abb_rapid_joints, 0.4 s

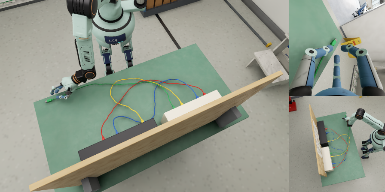R joints 23 50 110 64 -53 47, 428 -402 53, 16 -87 -47, -81 -39 45, 25, tips 0 -20 147, 18 10 147, -18 10 147. Torso joints 277. Base. Camera 972 -43 1018, -40 13 -91, 22 97 4
MoveAbsJ [23.1,49.5,109.6,63.8,-52.8,47.4], vmax, fine, tool0;
g_MoveTo 24.9;
Set_thumb [0.0,-20.2,146.7];
Set_index [17.8,10.4,146.9];
Set_middle [-17.9,10.0,146.8];
Set_torso [277.3];
Set_base [0.0,0.0,0.0];

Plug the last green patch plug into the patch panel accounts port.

MoveAbsJ [23.6,50.2,109.0,63.1,-52.6,47.6], vmax, fine, tool0;
g_MoveTo 25.2;
Set_index [18.1,10.6,147.1];
Set_middle [-18.0,10.0,146.8];
